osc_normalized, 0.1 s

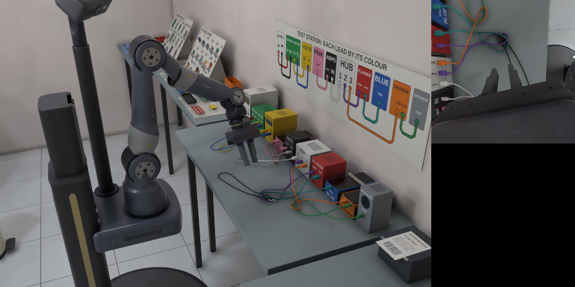R 425 -69 902, 12 -41 -90, -96 -27 -1, 25. Base. Camera -89 -1303 1638, 27 85 -45, 95 -32 -4

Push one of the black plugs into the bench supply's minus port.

[-0.033, 0.004, -0.080, -0.003, -0.004, -0.020, 0.55, 0.000, 0.000, 0.000]
